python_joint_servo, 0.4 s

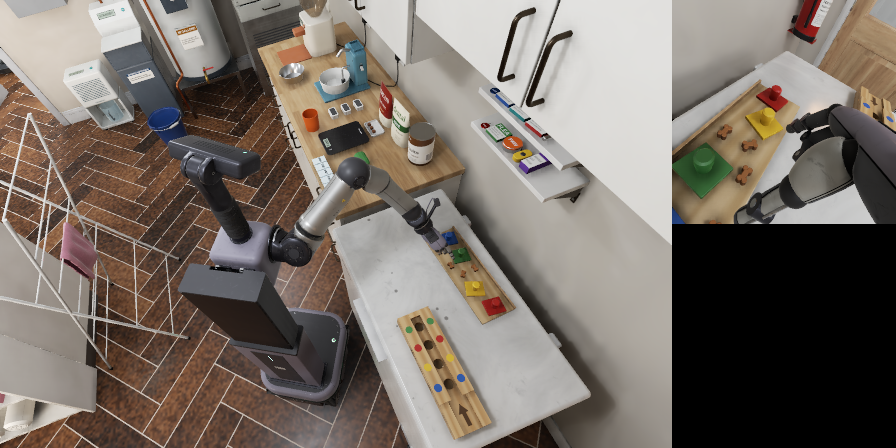R joints 146 30 -50 107 102 30 -8, 245 -610 135, 24 -37 -90, -84 -55 0, 61, tips 13 -11 103, 13 89 104, 5 37 63, -8 34 56. Torso joints 819. Base. Camera -449 -487 1267, 54 20 -82, 18 -98 -12
arm.servo_j([2.556, 0.524, -0.877, 1.866, 1.783, 0.520, -0.147])
arm.gripper.move(0.061)
arm.move_thumb(0.013, -0.011, 0.103)
arm.move_index(0.013, 0.089, 0.104)
arm.move_middle(0.005, 0.037, 0.063)
arm.move_ring(-0.008, 0.034, 0.056)
torso.move(0.819)
base.move(0.000, 0.000, 0.000)

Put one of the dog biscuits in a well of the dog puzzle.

arm.servo_j([2.543, 0.528, -0.938, 1.876, 1.784, 0.480, -0.169])
arm.move_thumb(0.013, -0.010, 0.103)
